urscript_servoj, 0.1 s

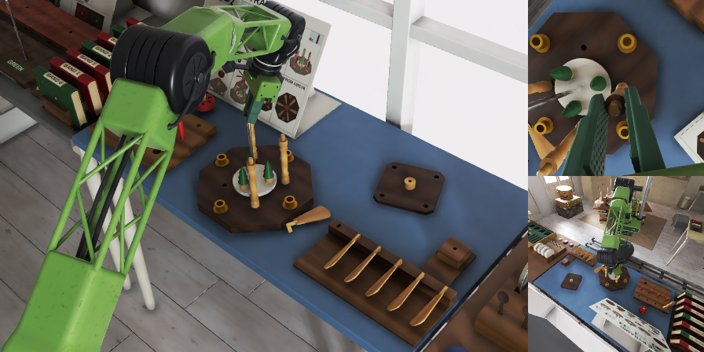R joints -3 52 66 16 76 44, 1006 112 919, -23 26 -94, 73 68 1, 18. Torso joints 557. Base. Camera -95 -575 1950, 63 37 -68, 46 -89 -6
servoj([-0.0498, 0.9161, 1.1435, 0.2801, 1.3200, 0.7621])
rq_move(211)
set_torso([0.557])
set_base([0.000, 0.000, 0.0000])

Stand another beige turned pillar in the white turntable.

servoj([-0.0499, 0.9172, 1.1444, 0.2804, 1.3182, 0.7622])
rq_move(255)
